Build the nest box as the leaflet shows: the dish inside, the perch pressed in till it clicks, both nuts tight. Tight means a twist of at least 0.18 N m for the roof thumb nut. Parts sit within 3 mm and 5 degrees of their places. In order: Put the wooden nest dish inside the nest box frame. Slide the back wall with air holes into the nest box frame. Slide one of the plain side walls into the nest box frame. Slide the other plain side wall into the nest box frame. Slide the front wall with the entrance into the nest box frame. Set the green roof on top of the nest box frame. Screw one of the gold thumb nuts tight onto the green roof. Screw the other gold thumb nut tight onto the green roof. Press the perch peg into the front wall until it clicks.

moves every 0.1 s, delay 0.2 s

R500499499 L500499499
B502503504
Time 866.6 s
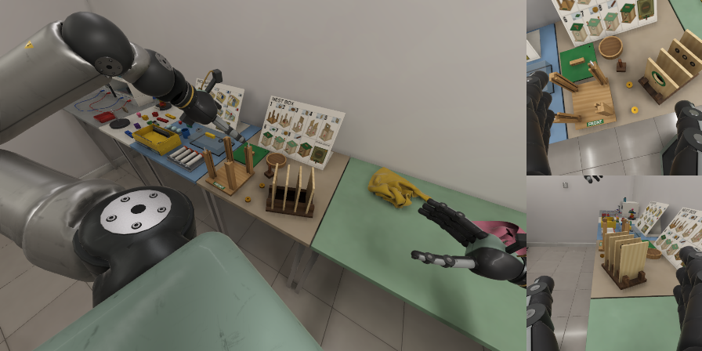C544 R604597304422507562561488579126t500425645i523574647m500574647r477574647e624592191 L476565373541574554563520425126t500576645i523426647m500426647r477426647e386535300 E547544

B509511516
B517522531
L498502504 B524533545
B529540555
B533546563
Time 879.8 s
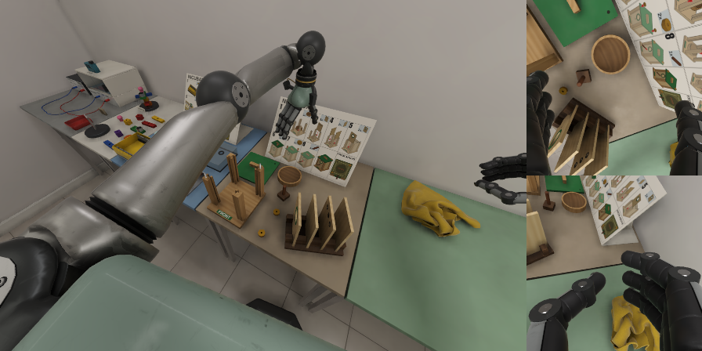C548 R636576317460558571567465566017t500482645i523516646m500516646r477516646e645552194 L536589390500600500588500547126t500576645i523426647m500426647r477426647e484537332 E520548

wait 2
L498506498t500498500i500502500m500502500r500502500
L498515498t500496502i500502501m500502501r500502501e503511500
L498526499t500499500i500501500m500501500r500501500e503516502
L498534499t500497501i500502500m500502500r500502500
L498542499t500493502i500504501m500504501r500504501
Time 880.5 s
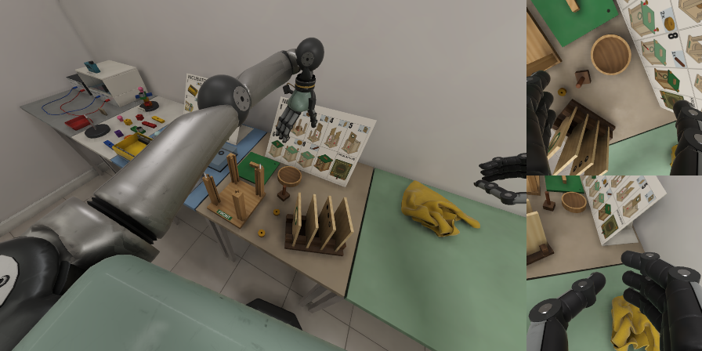C548 R636576317460558571567465566017t500482645i523516646m500516646r477516646e645552194 L536594389500600500588500547126t500574646i523427647m500427647r477427647e484539332 E520548

L498545498t500501500i500500499m500500499r500500499e504533499
L498547498500500500500t500502499e504539497
L497545499i500498499m500498499r500498499
L498546498
L498545498t500501499
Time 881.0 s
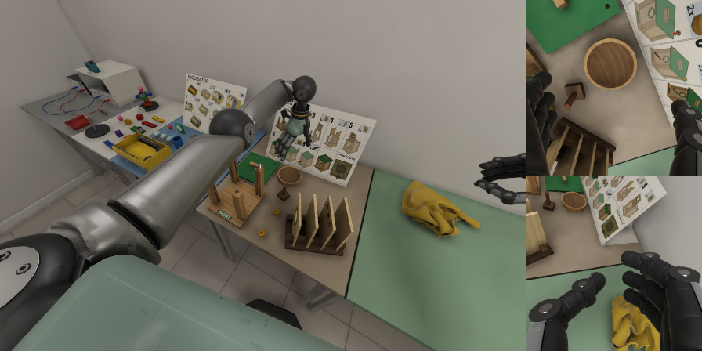C548 R636576317460558571567465566017t500482645i523516646m500516646r477516646e645552194 L536618390500600499588501547126t500572646i523429646m500429646r477429646e486555332 E520548

L498543498
L498537499
L498528499
L498518499
L498508499
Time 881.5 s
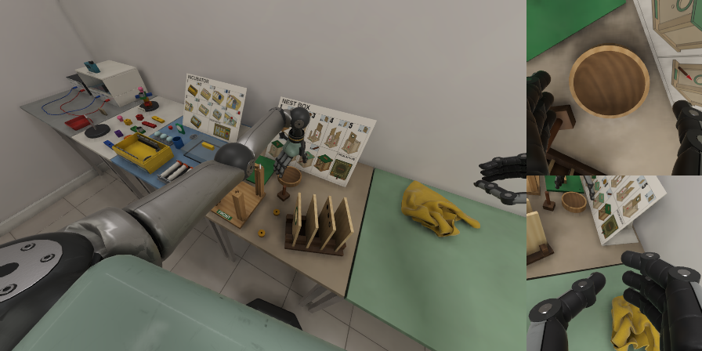C548 R636576317460558571567465566017t500482645i523516646m500516646r477516646e645552194 L536642389500600499588501547126t500573645i523428646m500428646r477428646e485575328 E520548

L498501499
hold
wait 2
L498498498
L497497497
hold
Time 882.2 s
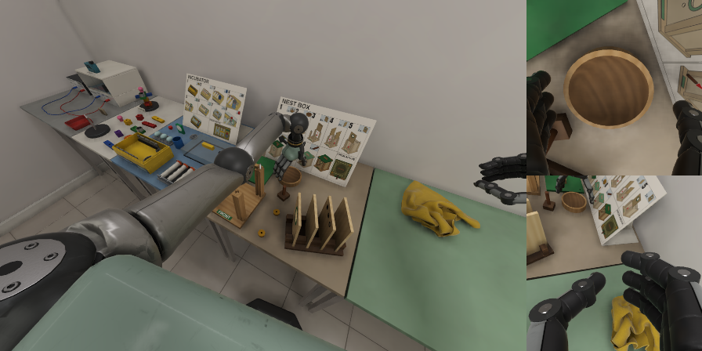C548 R636576317460558571567465566017t500482645i523516646m500516646r477516646e645552194 L536646390500600500588500547126t500574645i523428646m500428646r477428646e484578328 E520548

hold
L498500497
L497504496500500501500
L497509494500501502500
L497513495
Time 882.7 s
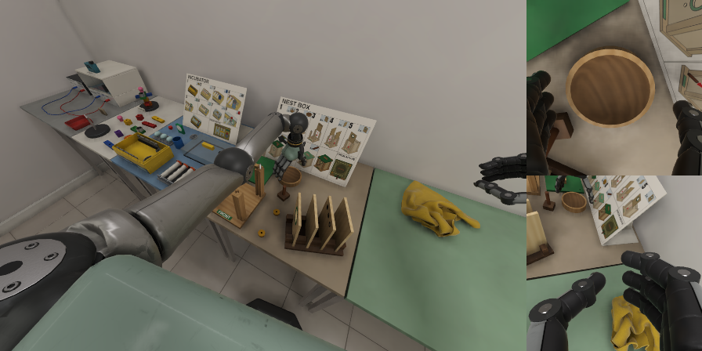C548 R636576317460558571567465566017t500482645i523516646m500516646r477516646e645552194 L536645389500600500588500547126t500574645i523428646m500428646r477428646e484578328 E520548

L498515496
L498515498
L498513498
L498507499
hold
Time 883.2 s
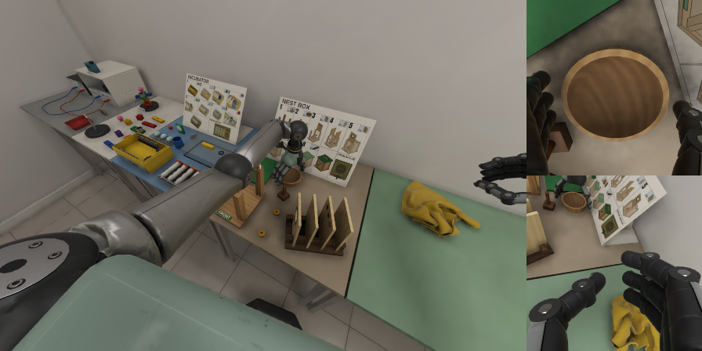C548 R636576317460558571567465566017t500482645i523516646m500516646r477516646e645552194 L535653388498600499589502546126t500574645i523428646m500428646r477428646e484582326 E520548

hold
Lt500498500i500503500m500503500r500503500
Lt500494500i500506500m500506500r500506500
Lt500491500i500509500m500509500r500509500
Lt500490500i500510500m500510500r500510500
Lt500491500i500510500m500510500r500510500
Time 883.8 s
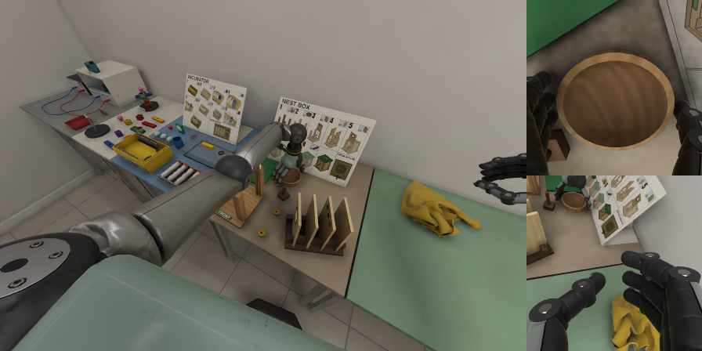C548 R636576317460558571567465566017t500482645i523516646m500516646r477516646e645552194 L535655388498600500589502546122t500571645i523431646m500431646r477431646e484583326 E520548

Lt500495500i500505500m500501500r500505500
Lt500505500i500505500r500505500
Lt500494503i500504501m500508502r500504501
Lt500482503i500509501m500514502r500509501
Lt500471502i500512501m500516501r500512501
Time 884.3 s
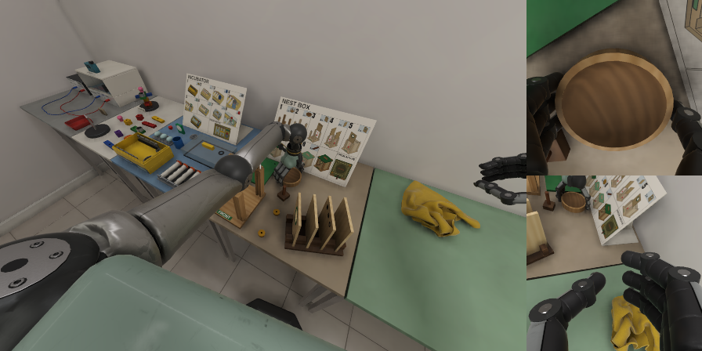C548 R636576317460558571567465566017t500482645i523516646m500516646r477516646e645552194 L535655388498600500589502546110t500565645i523443646m500437646r477443646e484583326 E520548

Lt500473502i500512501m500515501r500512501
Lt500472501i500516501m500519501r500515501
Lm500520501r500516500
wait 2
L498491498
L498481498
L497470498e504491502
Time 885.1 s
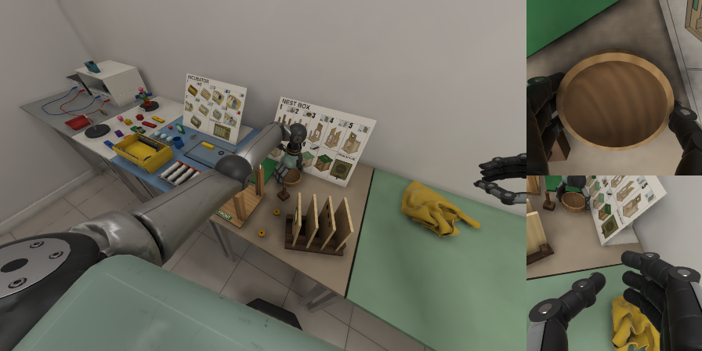C548 R636576317460558571567465566017t500482645i523516646m500516646r477516646e645552194 L535655388498600500589502547106t500563645i523445647m500439646r477445647e484583326 E520548

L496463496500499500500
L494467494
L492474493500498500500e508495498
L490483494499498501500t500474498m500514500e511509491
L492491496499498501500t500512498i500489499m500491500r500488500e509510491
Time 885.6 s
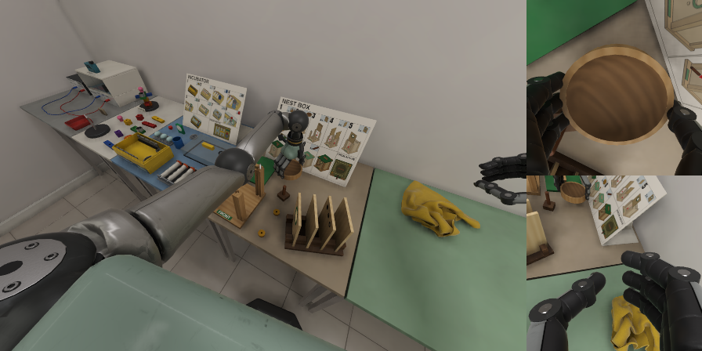C548 R636576317460558571567465566017t500482645i523516646m500516646r477516646e645552194 L534640387498600500588501547092t500557646i523449647m500447647r477452647e485577327 E520548

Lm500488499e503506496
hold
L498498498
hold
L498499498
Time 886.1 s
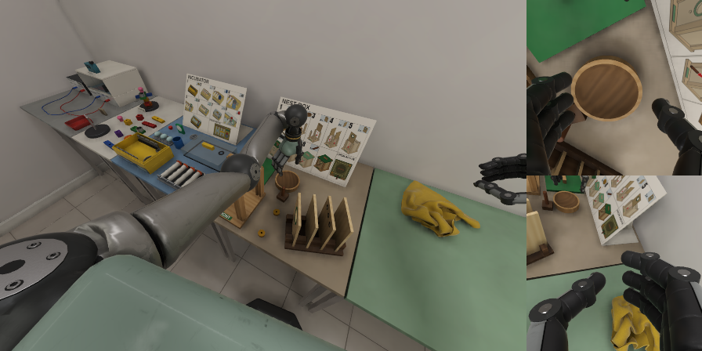C548 R636576317460558571567465566017t500482645i523516646m500516646r477516646e645552194 L532636386498600500587502550087t500552646i523448647m500448647r477447647e489581324 E520548

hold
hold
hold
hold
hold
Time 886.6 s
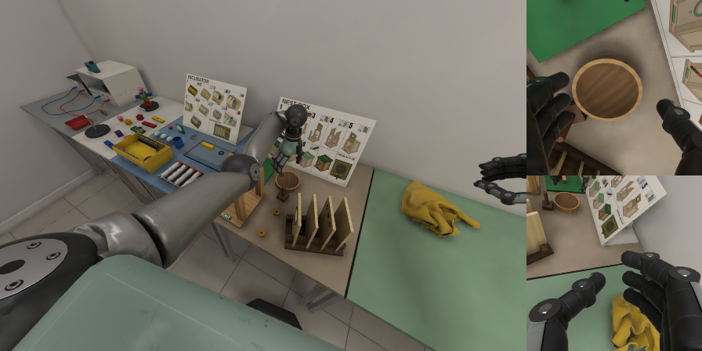C548 R636576317460558571567465566017t500482645i523516646m500516646r477516646e645552194 L532636386498600500587502550092t500555645i523446647m500446646r477446647e489580324 E520548

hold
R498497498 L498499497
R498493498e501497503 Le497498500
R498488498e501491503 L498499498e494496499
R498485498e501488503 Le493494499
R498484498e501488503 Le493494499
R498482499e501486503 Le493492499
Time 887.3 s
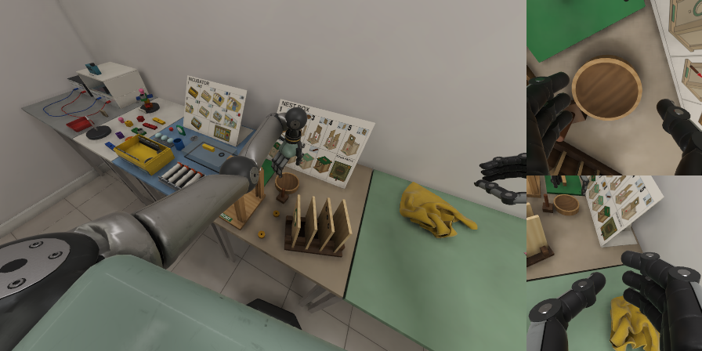C548 R636576317460558571567465566017t500482645i523516646m500516646r477516646e645553194 L532640386497600499587502550092t500556645i523446647m500446646r477446647e488583324 E520548

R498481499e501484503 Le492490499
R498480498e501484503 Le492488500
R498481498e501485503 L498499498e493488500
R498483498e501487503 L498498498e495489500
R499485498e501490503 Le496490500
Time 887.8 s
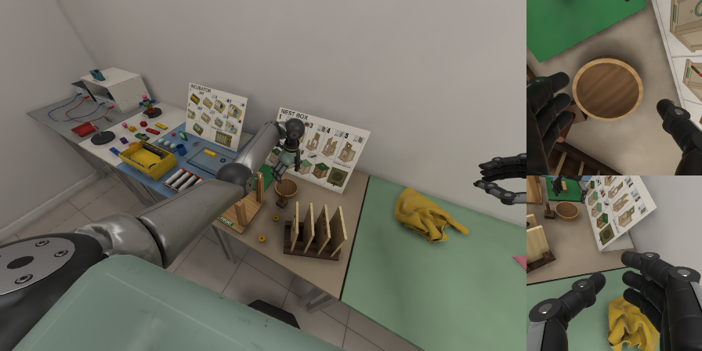C548 R636576317460558571567465566017t500482645i523516646m500516646r477516646e645553194 L531650386497600499587503550092t500556645i523446647m500446646r477446647e484588323 E520548

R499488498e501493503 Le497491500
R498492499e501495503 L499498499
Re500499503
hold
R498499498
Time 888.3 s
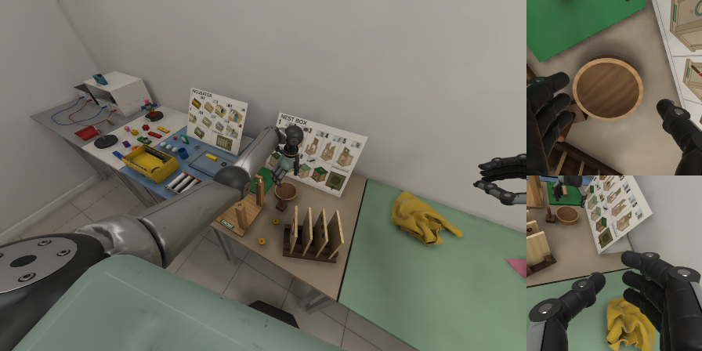C548 R636576317460558571567465566017t500482645i523516646m500516646r477516646e645552194 L531656386498600499587502550092t500556645i523446647m500446646r477446647e482590323 E520548

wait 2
L498501496
L498504494t500504500i500496500m500496501r500496500
L499506493500501500500t500507500i500492500m500493501r500493500
L499507493500502499500t500511500i500490500m500490500r500490500
L499508493i500489500m500490500r500489500
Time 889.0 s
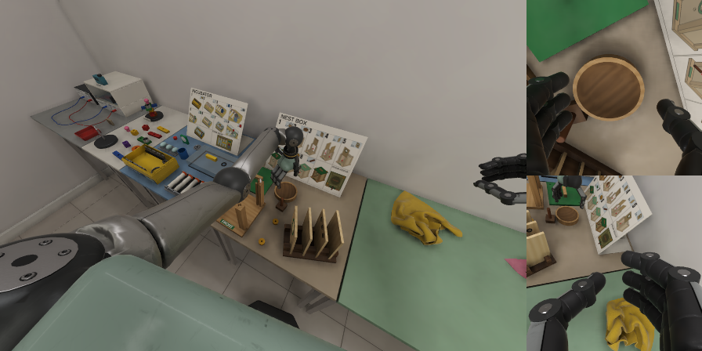C548 R636576317460558571567465566017t500482645i523516646m500516646r477516646e645551194 L531657385498600500587502550093t500556645i523445647m500445646r477445647e482591322 E520548

L499508493500501500500t500511500i500489500m500489500r500489500
L499508492500501500500m500492500
L499508492
L499506493501501500500t500503500r500499500
L499505495
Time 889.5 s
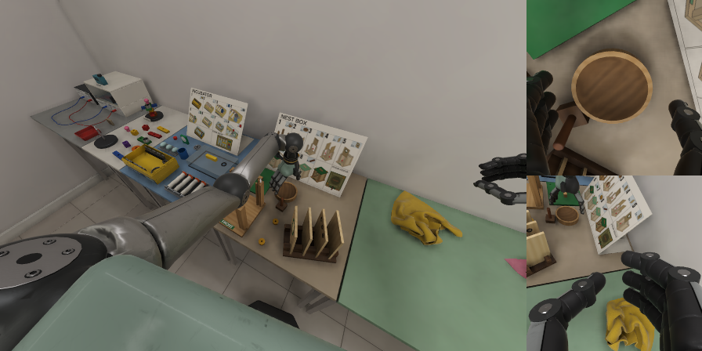C548 R636576317460558571567465566017t500482645i523516646m500516646r477516646e645551194 L532662382498600500588502547124t500570645i523429647m500429647r477429647e481595320 E520548

L499503496500501499500
L498499498
hold
hold
hold
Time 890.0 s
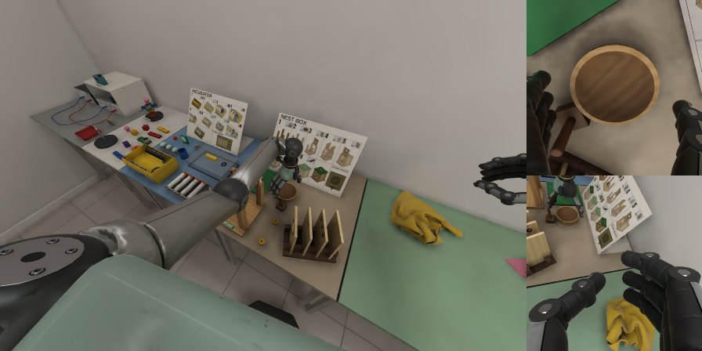C548 R636576317460558571567465566017t500482645i523516646m500516646r477516646e645551194 L532665380499600500589501546126t500573645i523428647m500428647r477428647e481597319 E520548

L499499499e500494504
Le499485510
L499498499e499479514
Le500478514
Le501479512
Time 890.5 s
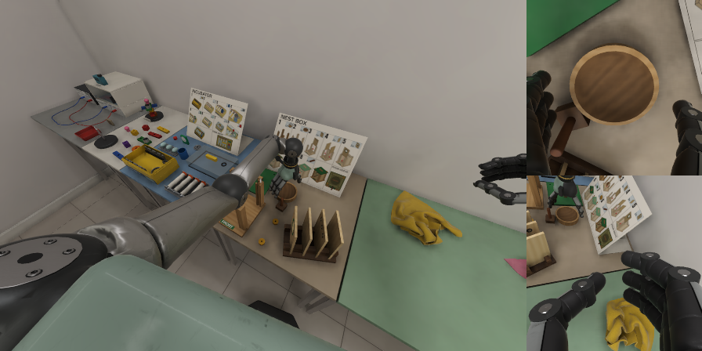C548 R636576317460558571567465566017t500482645i523516646m500516646r477516646e645551194 L532665380499600500589501546126t500574645i523428647m500428647r477428647e480595321 E520548

Le503479510
L499498498e504481508
L499498498e506482506
Le507482505
Le508483504
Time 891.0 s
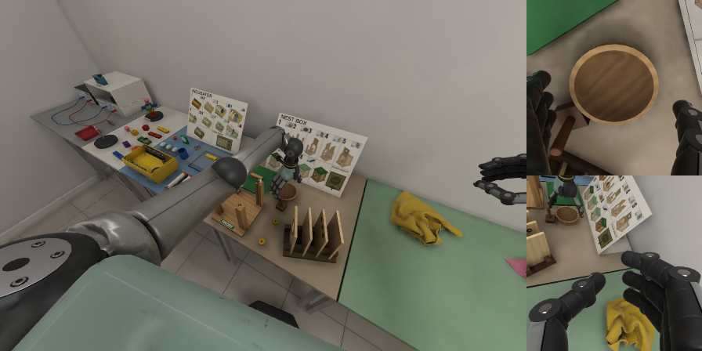C548 R636576317460558571567465566017t500482645i523516646m500516646r477516646e645551194 L532665380499600501589501546126t500574645i523428647m500428647r477428647e480585326 E520548

Le509485503
Le509486501
L499499497e510484502
Le513480501
L497498499499500500500e512484500
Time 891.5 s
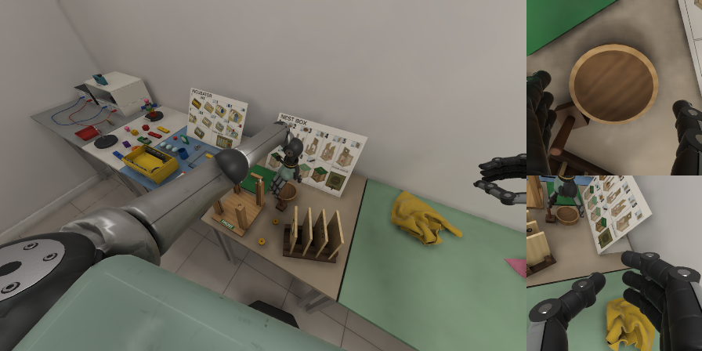C548 R636576317460558571567465566017t500482645i523516646m500516646r477516646e645551193 L532665380499600500589501546126t500574645i523428647m500428647r477428647e481580328 E520548

Le512487498
hold
L498498497e505492500
Le504491501
hold
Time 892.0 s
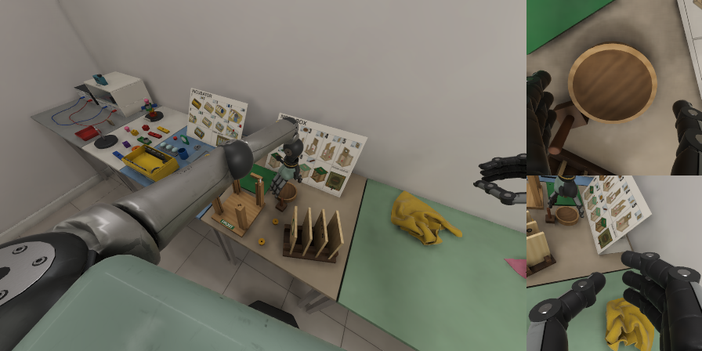C548 R636576317460558571567465566017t500482645i523516646m500516646r477516646e645551194 L532665380499600500589501546126t500574645i523428647m500428647r477428647e485573329 E520548

Le503493500
Le502490502
Le502489502
L498499497e502490502
Le503489502
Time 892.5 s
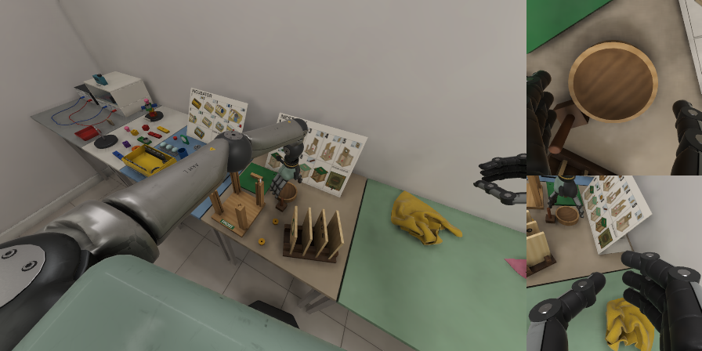C548 R636576317460558571567465566017t500482645i523516646m500516646r477516646e645551194 L532664380499600500589501546126t500574645i523428647m500428647r477428647e484568331 E520548

hold
hold
L498500498500501500500e505499498
L497505499500507500500e506500497
L497509500501512500500e508505497
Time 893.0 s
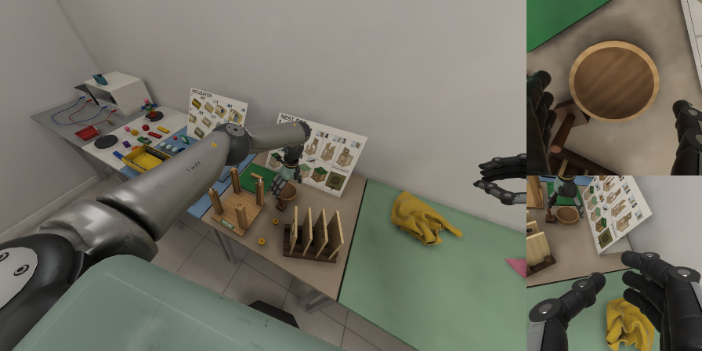C548 R636576317460558571567465566017t500482645i523516646m500516646r477516646e645551194 L532665380499600500589501546126t500574645i523428647m500428647r477428647e483564332 E520548

L497514500501511500500
L497517500500508500500
L497516499500504500500
L498514499
L498508498
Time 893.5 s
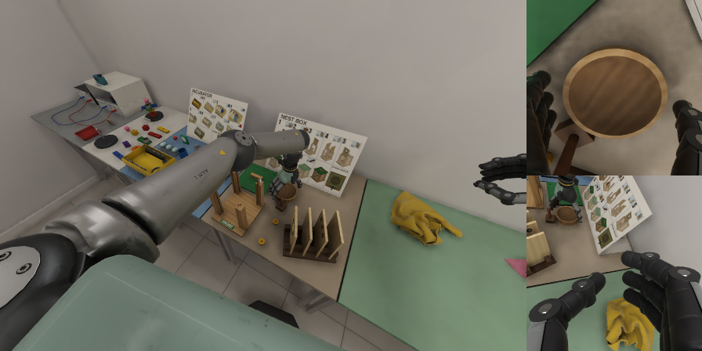C548 R636576317460558571567465566017t500482645i523516646m500516646r477516646e645551193 L531672381498600500595502531126t500574645i523428647m500428647r477428647e486567330 E520548

L498502498
hold
Lt500499500i500501500m500501500r500501500
Lt500495500i500505500m500505500r500505500
Lt500492500i500508500m500508500r500508500
Lt500490500i500510500m500510500r500510500
Lt500491499i500510499m500510499r500510499
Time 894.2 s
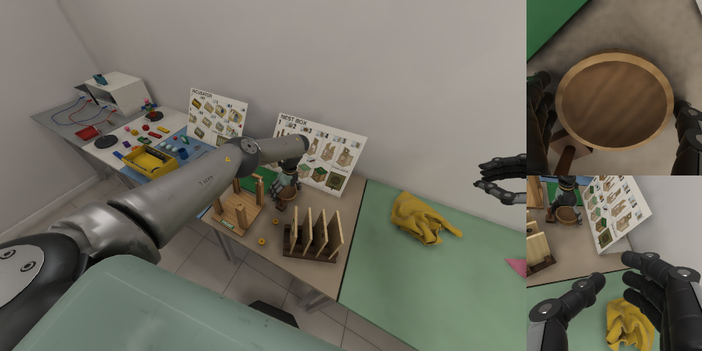C548 R636576317460558571567465566017t500482645i523516646m500516646r477516646e645551194 L531675381498600500595501531124t500572646i523430647m500430647r477430647e489570328 E520548

Lt500492499i500509499m500510499r500509499
Lt500499501i500499500m500501500r500499500
Lt500490503i500502501m500505502r500502501
Lt500478504i500508502m500511503r500507502
Lt500476503i500511502m500514503r500511502
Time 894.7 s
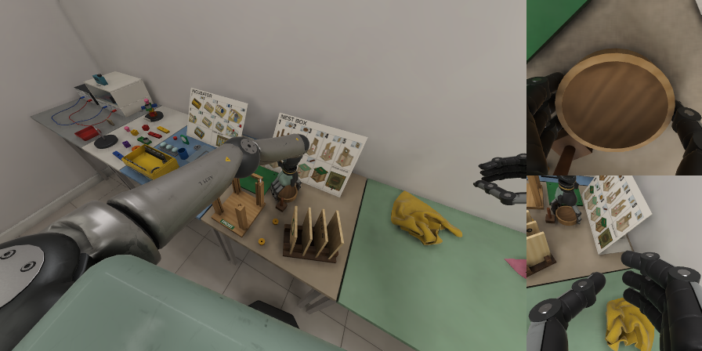C548 R636576317460558571567465566017t500482645i523516646m500516646r477516646e645551193 L531675381498600501595501531108t500564645i523442646m500439646r477443646e489570328 E520548

Lt500476501i500515500m500520501r500514500
Lt500474500r500514500
Li500515500
Li500513501r500511501
hold
L498497498
L498490498
L498480499
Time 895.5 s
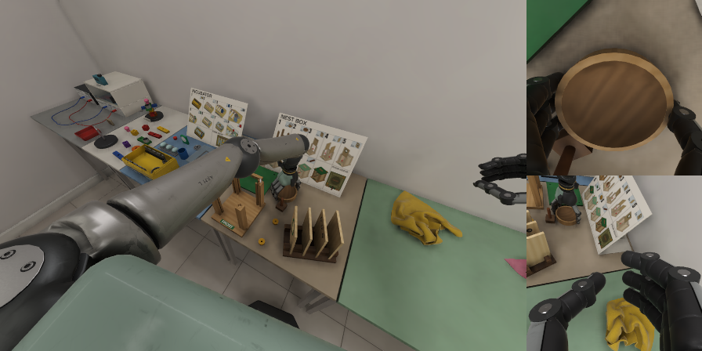C548 R636576317460558571567465566017t500482645i523516646m500516646r477516646e645551194 L531675381498600500595501531105t500562646i523443647m500439646r477444647e489570328 E520548

L496468498
L493459497500499500500
L486453494500496500500
L480450490500493500500
L478449490500492500500e465465511
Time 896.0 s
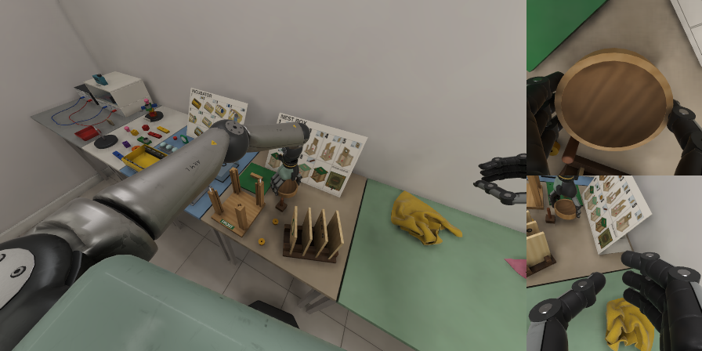C548 R636576317460558571567465566017t500482645i523516646m500516646r477516646e644551193 L530663381498600501595501531105t500561646i523443647m500439646r477444647e481560334 E520548

L478450490499492500500e469459506
L477451489499492500500e474457501
L476452488499492500500e474459498
L472457487499490500500e471462495
L465464485499488500500e466468494
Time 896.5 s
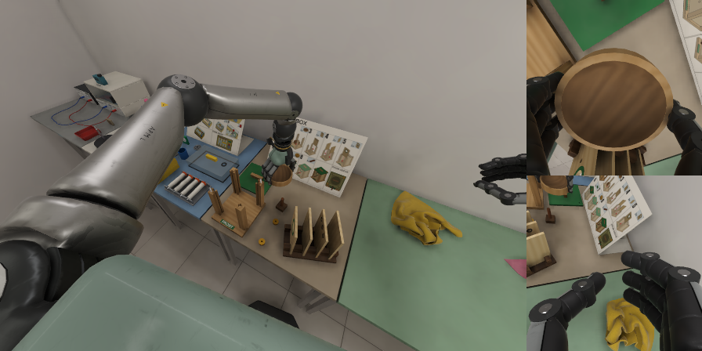C548 R636576317460558571567465566017t500482645i523516646m500516646r477516646e645551193 L519635376499600501589501545105t500561646i523443647m500439646r477444647e460539339 E520548

L457478482499485500500e458481494
L451490480500483500500e454486492
L450497479500482500500e454491490
L451500479500482500500
L454509480499483501500
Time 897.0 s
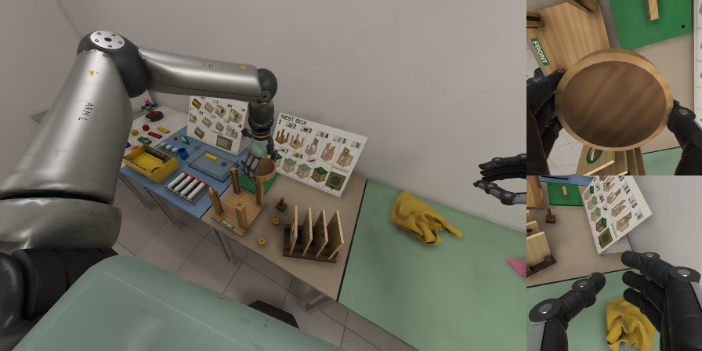C548 R636576317460558571567465566017t500482645i523516646m500516646r477516646e645551194 L499620367499600501575500566105t500561646i523443647m500439646r477444647e437523335 E520548

L459519483499485501500
L475535489500491500500
L491547496500497500500
L498552499
L500552500
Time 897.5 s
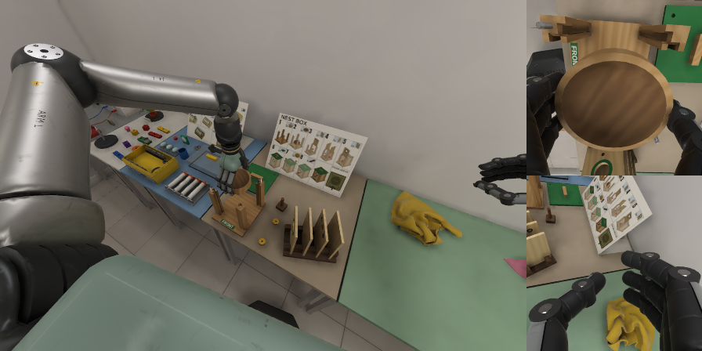C548 R637576317460558571567465566017t500482645i523516646m500516646r477516646e645551194 L478629358499600500554500584105t500561646i523443647m500439646r477444647e416529331 E520548

L500549499
L499544499
L498535499e506524504
L498526499e502525502
L499520500
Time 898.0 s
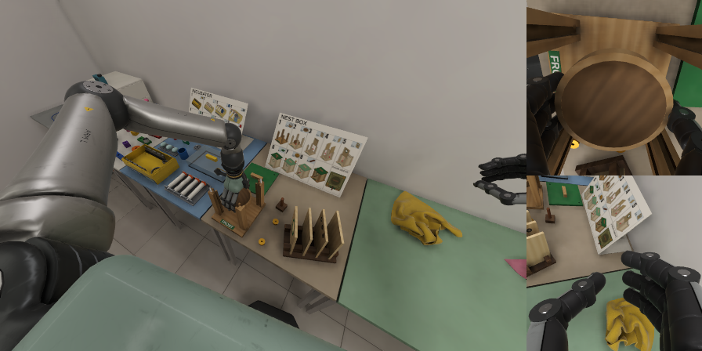C548 R636576317460558571567465566017t500482645i523516646m500516646r477516646e645551193 L477657358498600500553501585105t500561646i523443647m500439646r477444647e421544335 E520548

L499516500m500520502
L500508500
L499502499
hold
hold
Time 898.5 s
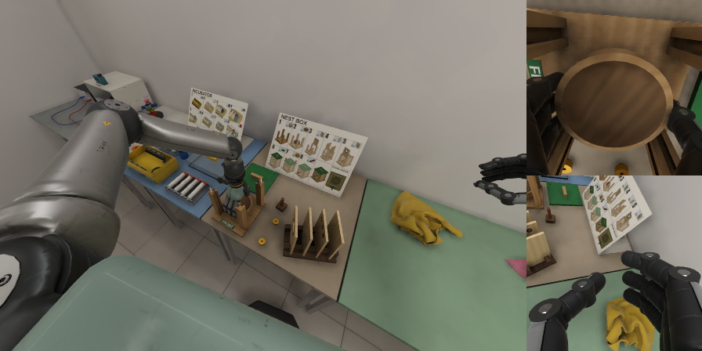C548 R636576317460558571567465566017t500482645i523516646m500516646r477516646e645551194 L477668358498600500554501584105t500561646i523443647m500439646r477444647e422552336 E520548

hold
hold
L500499500
hold
L500499500
hold
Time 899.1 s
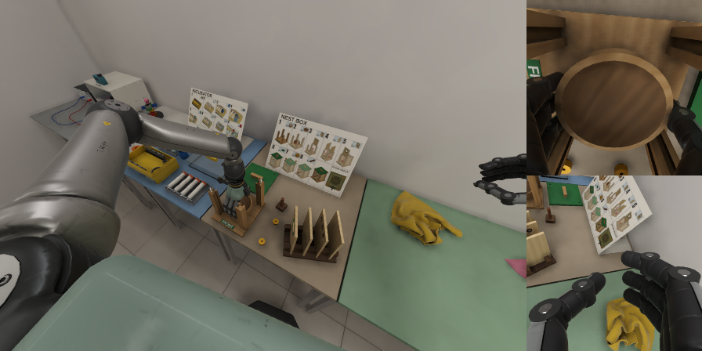C548 R636576317460558571567465566017t500482645i523516646m500516646r477516646e645551194 L477668358498600500554501584105t500561646i523443647m500439646r477444647e422552336 E520548

hold
L499503499
L498506498499500499500
L498506498
L498505499
L499505499
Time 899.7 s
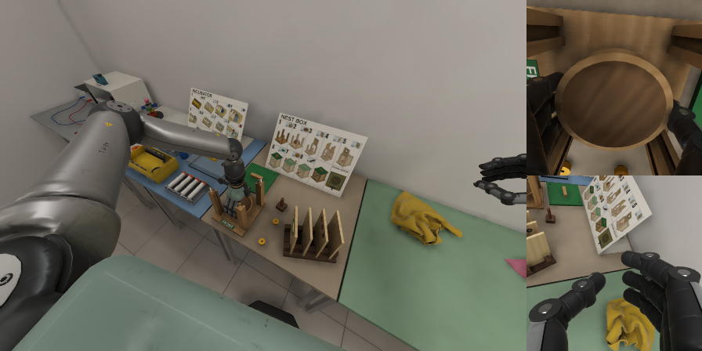C548 R636576317460558571567465566017t500482645i523516646m500516646r477516646e645551194 L478669358499600499554501584105t500561646i523443647m500439646r477444647e422553336 E520548

L499504499
L499502499
hold
hold
Lt500487502i500507501m500510502r500506501
Lt500499500i500500501m500500501r500500501
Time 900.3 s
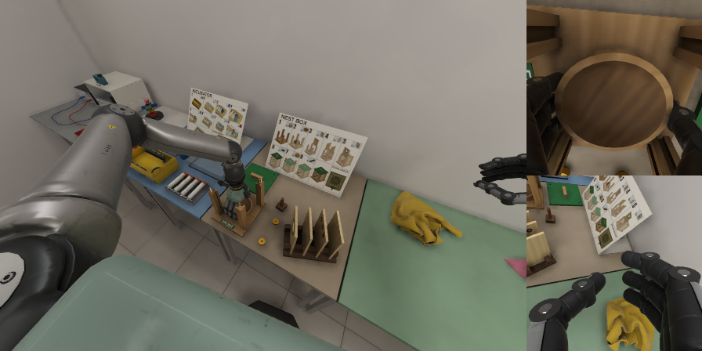C548 R636576317460558571567465566017t500482645i523516646m500516646r477516646e645551194 L477672358499600499554501584105t500562646i523443647m500439646r477444647e423555336 E520548

Lt500501500i500499500m500499500r500499500
hold
Lt500501500i500499500m500500499r500499500
Lm500499500
Lt500504500i500495500m500495500r500495500
Lt500508500i500491500m500493501r500491500
Lt500508500i500491500m500494501r500490500
Li500493499r500492499
Li500497500
Li500498500
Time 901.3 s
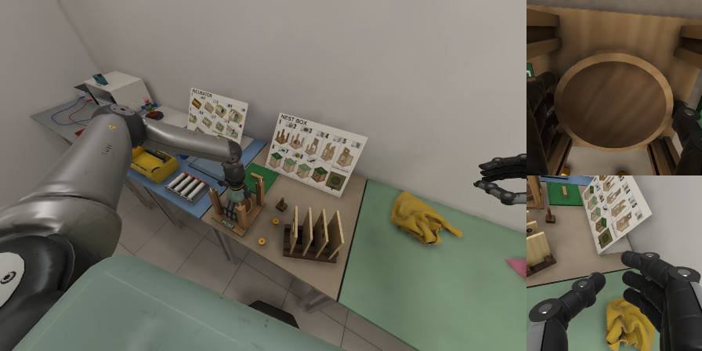C548 R636576317460558571567465566017t500482645i523516646m500516646r477516646e645551194 L477672358499600499554501584123t500571645i523432647m500429647r477433647e423555336 E520548

hold
hold
L499495499
L499487499
L499475500
L499462500
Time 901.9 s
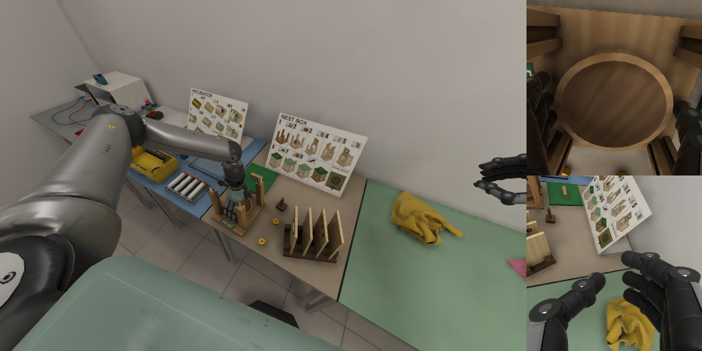C548 R636576317460558571567465566017t500482645i523516646m500516646r477516646e645551194 L477671358499600499554501584126t500573645i523429647m500429647r477430647e422554336 E520548

L500453499
L499450499e493472496
L499448500e493470495
L499447500
L501447499500499500500
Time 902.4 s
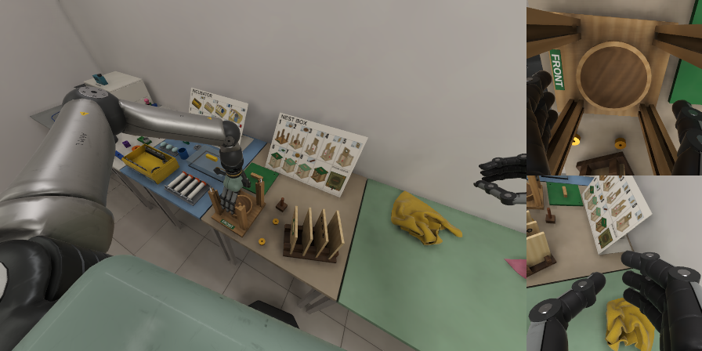C548 R636576317460558571567465566017t500482645i523516646m500516646r477516646e645551194 L478650358499600499553501585126t500573645i523429647m500429647r477430647e417543334 E520548

L505448497500497500500e502467494
L514456491498489500500t500497500i500503500m500503500r500504500e514464497
L529469484497478500500t500493500i500507500m500506500r500507500e525472502
L540482479496470500500t500490500i500509500m500509500r500510500e531486507
L545493477495467500500t500490500i500510500m500510500r500510500e536493509
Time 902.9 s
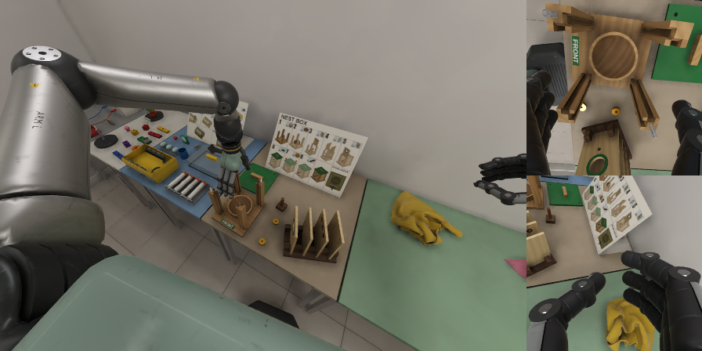C548 R637576317460558571567465566017t500482645i523516646m500516646r477516646e645551194 L481623356500600499547501589125t500572645i523430647m500430647r477431647e417526331 E520548

L545499476494465501500t500492500i500510500m500510500r500510500e538495509
L545499476495465501500t500494500i500511500m500510500r500511500e538500509
L545500476495465501500t500494499i500511500m500510499r500511500e536505508
L544500476494465501500t500494499i500511500m500510499r500512500e536510507
L545499476494464502500t500493499i500511500m500510500r500512500
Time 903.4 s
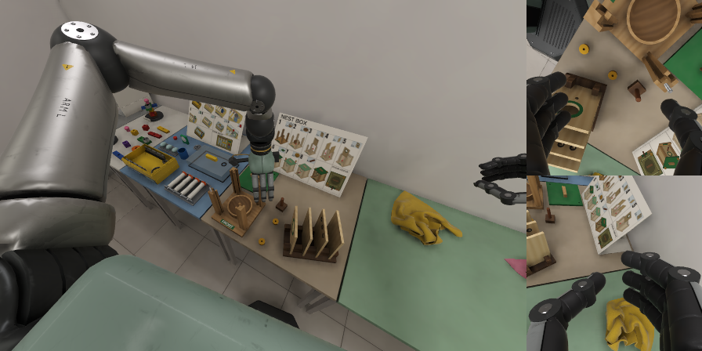C548 R636576317460558571567465566017t500482645i523516646m500516646r477516646e645551194 L505618344501600491486509599097t500560646i523445647m500444647r477446647e435522335 E520548

L545499476494465503500t500492500i500511500m500511500r500512500
L546500475494465504500t500491500i500512500m500512500r500511500e542504500
L545500476494466504500t500490500i500512500m500512500r500511500e541501497
L545499476494465505500t500490500i500512500m500512500r500512500
L544500476494465505500t500490500i500512500m500512500r500512500
